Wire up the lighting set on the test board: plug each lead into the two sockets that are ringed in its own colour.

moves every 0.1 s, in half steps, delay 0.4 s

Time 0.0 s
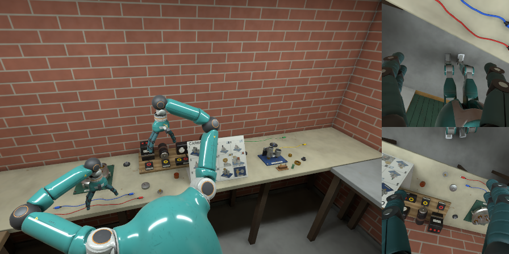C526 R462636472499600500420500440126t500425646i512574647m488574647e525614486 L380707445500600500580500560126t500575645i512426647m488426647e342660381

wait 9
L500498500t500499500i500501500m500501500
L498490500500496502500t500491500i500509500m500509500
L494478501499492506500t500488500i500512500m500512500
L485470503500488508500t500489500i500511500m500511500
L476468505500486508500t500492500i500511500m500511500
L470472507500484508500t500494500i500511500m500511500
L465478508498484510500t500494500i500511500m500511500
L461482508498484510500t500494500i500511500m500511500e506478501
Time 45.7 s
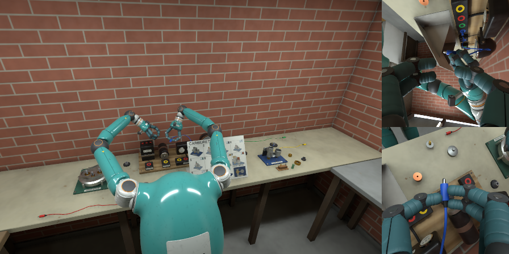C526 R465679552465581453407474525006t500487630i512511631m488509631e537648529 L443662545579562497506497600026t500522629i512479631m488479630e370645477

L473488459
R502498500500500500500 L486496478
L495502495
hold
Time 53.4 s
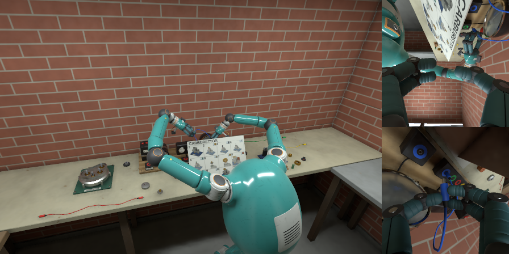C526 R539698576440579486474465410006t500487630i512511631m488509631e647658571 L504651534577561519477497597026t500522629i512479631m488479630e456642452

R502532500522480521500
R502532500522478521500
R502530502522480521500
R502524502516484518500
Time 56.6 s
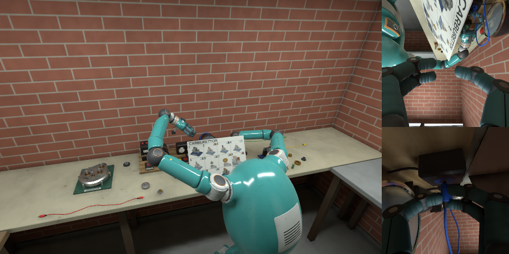C526 R540721577421560486515497401006t500487629i512511631m488508630e658677570 L504651534576561519477497597026t500522629i512479631m488479630e456641452

R496522501
R498524502
R500526502
hold
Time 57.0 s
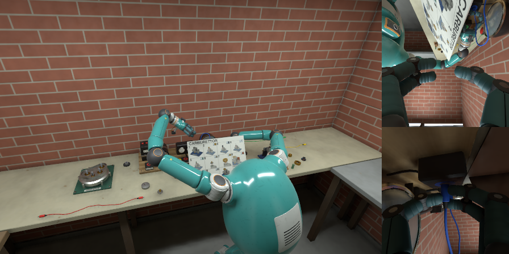C526 R540723577421559486515497401005t500488629i512511632m488508630e658678570 L504651534576561519477497597026t500522629i512479631m488479630e456641452

hold
R500518502
R500512502t500508495i500491494m500495497
R500506502t500498499i500501498m500505500
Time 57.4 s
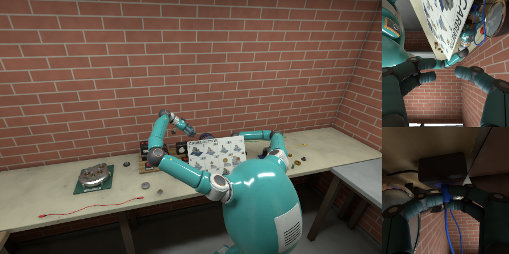C526 R540723577420559486515497401006t500488628i512512632m488509630e658678570 L504651534576561520477497597026t500522629i512479631m488479630e456641452

R500498500t500491501i500508499m500511501
R504490501t500489502i500510499m500512502
R508482502i500508500m500510501
R514474503t500497500m500504500
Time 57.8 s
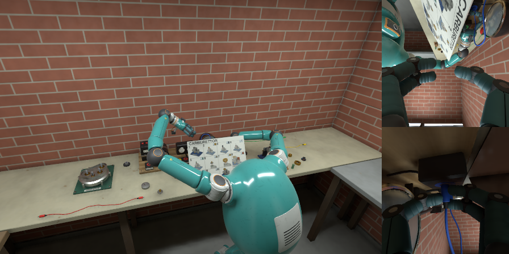C526 R540723577421560486515496401006t500488628i512512631m488510629e658678570 L504651534577561519477497597026t500522629i512479631m488479630e456641452

R518468502i500501500m500501500e516476493
R520464503
R519466504
R514480503
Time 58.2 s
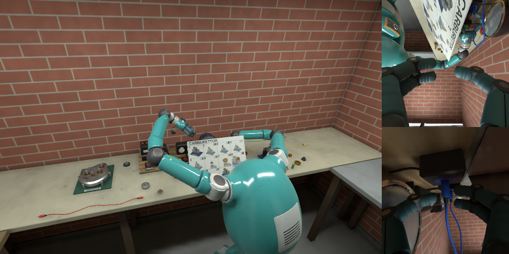C526 R542719577421560486515496401027t500478630i512521630m488522630e659676569 L504651534576561519477497597026t500522629i512479631m488479630e456641452

R504494501
hold
hold
R500456500
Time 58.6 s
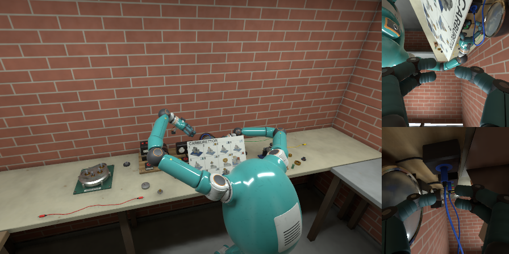C526 R545713578421560486515496401027t500478629i512521630m488521630e662672568 L504651534576561520477497597026t500522629i512479631m488479630e456641452

R500412500
R500394500e501456496
R500396500e497458497
R500394500e492462498
R500402498e490470500
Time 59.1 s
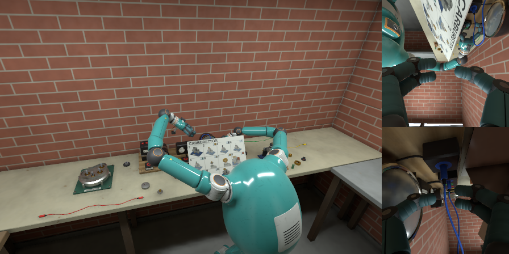C526 R545709578421560486515496401027t500478629i512521630m488521630e663671567 L504651534577561519477497597026t500522629i512479631m488479630e456641452

R500440500e492482500
hold
hold
R500504500
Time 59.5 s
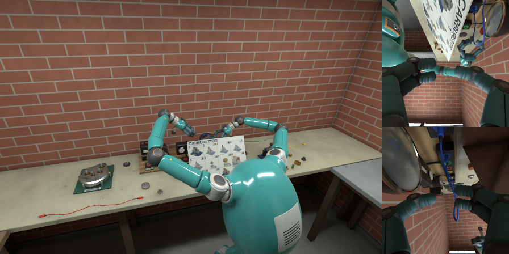C526 R545686578421560486515496401027t500478629i512521630m488521630e662662567 L504651534577561519477497597026t500522629i512479631m488479630e456641452

hold
hold
R500500500 B499498496
B497492484
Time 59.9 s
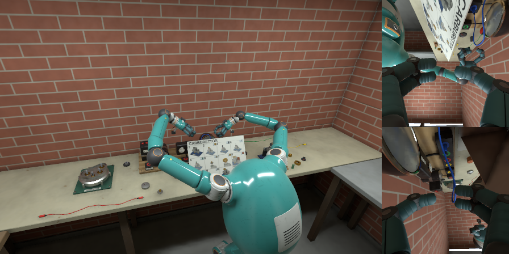C526 R545679578421560486515496401027t500478629i512521630m488521630e661660567 L504651534577561519477497597026t500522629i512479631m488479630e456641452

B494484468
B492477453
B490472443
B489470440
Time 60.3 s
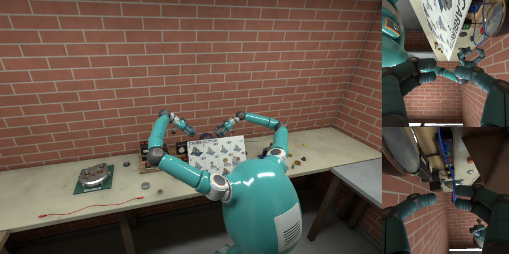C526 R548679578421560488513496401027t500478629i512521630m488521630e665660566 L506651536577561518479497598026t500522629i512479631m488479630e457641455

B489471442
B490476450
B493482463
B496490480
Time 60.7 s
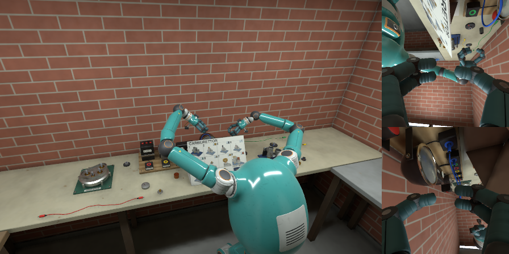C526 R577679585420560498499496400027t500478629i512521630m488521630e686659558 L530651548579561507493497600026t500522629i512479631m488479630e467641471

B499496491
B501494486
B501485472
B501477457
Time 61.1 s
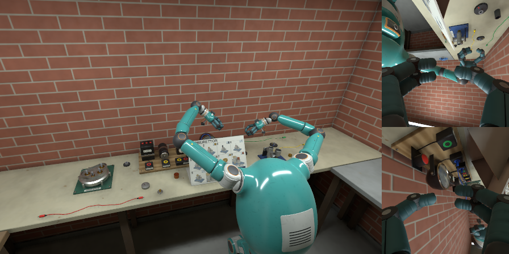C526 R608679586420560510485496401027t500478629i512521630m488521630e715659542 L556651556579562496507497600026t500522629i512479631m488479630e485641492

B500471447
B500469442
B500470444
B500473450
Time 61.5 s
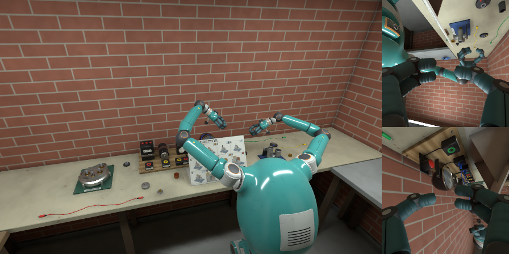C526 R622679588422560516478496403027t500478629i512521630m488521630e727659536 L568651562579561491514497599026t500522629i512479631m488479630e494641503

B500479461
B501487475
B501495489
B502495488
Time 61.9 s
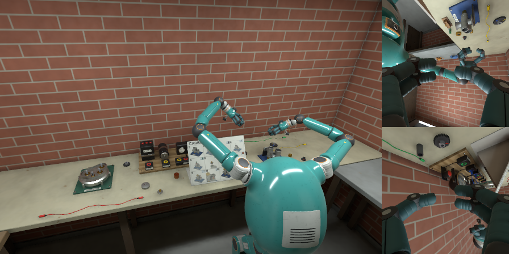C526 R658679587425560528462496408027t500478629i512521630m488521630e752659518 L600651570576561477530497595026t500522629i512479631m488479630e517641524

B506488474
B510479456
B512472444
B513469439
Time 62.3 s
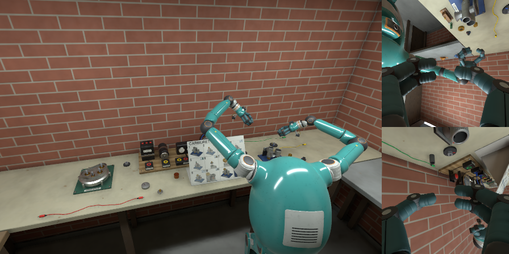C526 R669679585427560532457496410027t500478629i512521630m488521630e760660511 L610651572574561473536497593026t500522629i512479631m488479630e525641531

B513470440
B511474448
B508481461
B505490478
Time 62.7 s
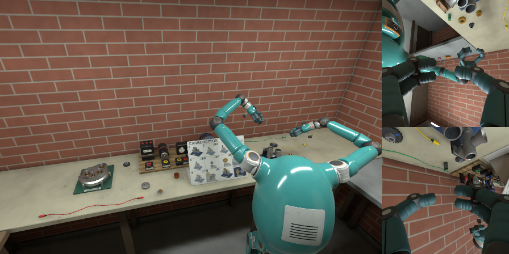C526 R701679582433560543443496418027t500478629i512521630m488521630e778660495 L641651578569561462550498587026t500522629i512479631m488479630e549641550

B503496489
B507494484
B513488466
B520481449
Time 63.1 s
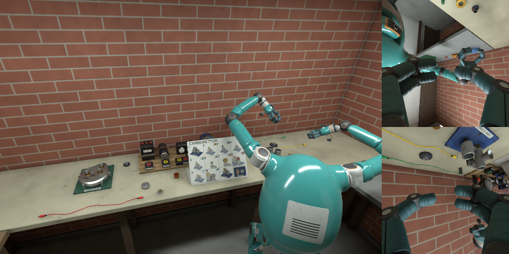C526 R726679576438560551434496425027t500478629i512521630m488521630e791660480 L666651579564562454560498580026t500522629i512479631m488479630e571641563

B523476439
B524475437
B522477442
B518482453
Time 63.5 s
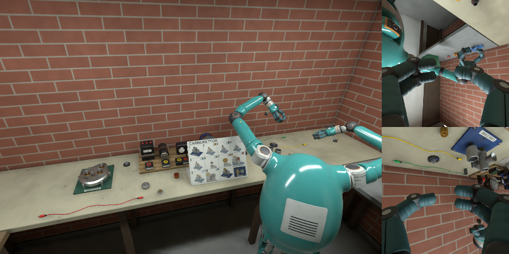C526 R736678573442560555429497430027t500478629i512521630m488521630e795659475 L676651580561561450565497576026t500522629i512479631m488479630e579641568

B512489469
hold
hold
hold
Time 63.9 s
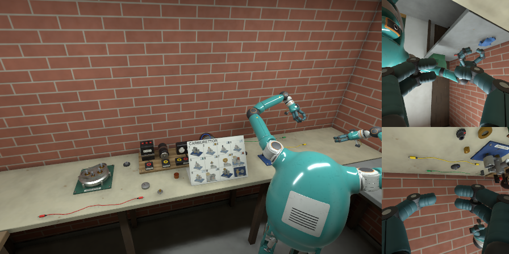C526 R772679560454560566417496445027t500478629i512521630m488521630e811659451 L715651579550562439579498562026t500522629i512479631m488479630e620641588

hold
hold
hold
hold
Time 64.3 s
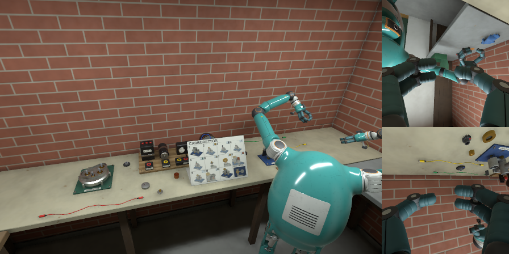C526 R774679559455560566416496447027t500478629i512521630m488521630e812660448 L717651579549561438580497560026t500522629i512479631m488479630e623641590

L498500502t500499500i500501500
L500502516506506499500t500498500m500501500
L501506533515514497500t500496499i500503499m500503499
L502510546521520497500t500499500i500501500m500501500
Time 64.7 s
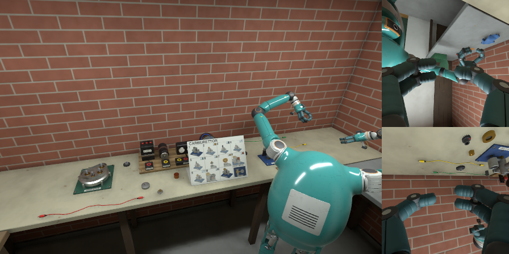C526 R775679559455560566416496447027t500478629i512521630m488521630e812660448 L718651579549561438580497560026t500522629i512479631m488479630e623641590

L500516553526524496500
L499522557526526496500
L499526557528526496500
L500528555528526496500
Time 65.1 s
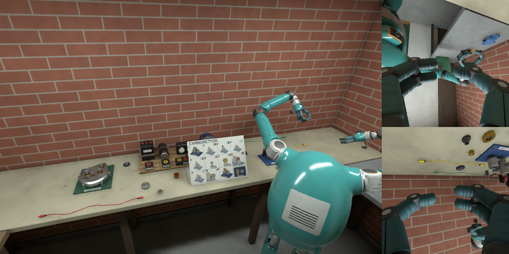C526 R775679559455560566415496447027t500478629i512521630m488521630e812659448 L718653585544566440585491552022t500519629i512481630m488481630e629641590

L500528553528526496500
L500532551528526496500
L500534551528526494500
L500534551528526494500
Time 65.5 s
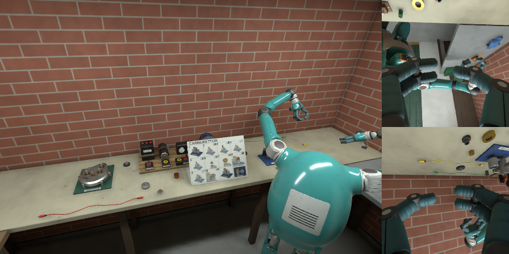C526 R775679559455560566415496447027t500478629i512521630m488521630e812659448 L718657596537575445592480534022t500520629i512481630m488480630e636642591

L501536549528526496500
L499536547528526496500
L499538549528526494500
L499538549528526494500
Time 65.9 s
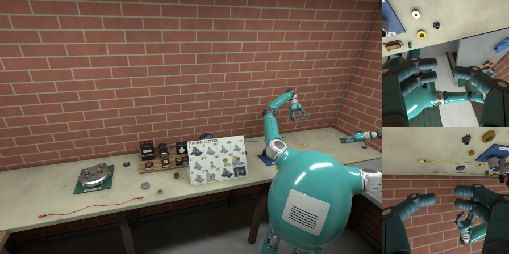C526 R775679559455560566415496447027t500478629i512521630m488521630e812659448 L718665609529585456595471508022t500520629i512481630m488480630e646643590

L499538547528526496500
L499538547528526496500
L499540547528526494500
L499542547528524494500
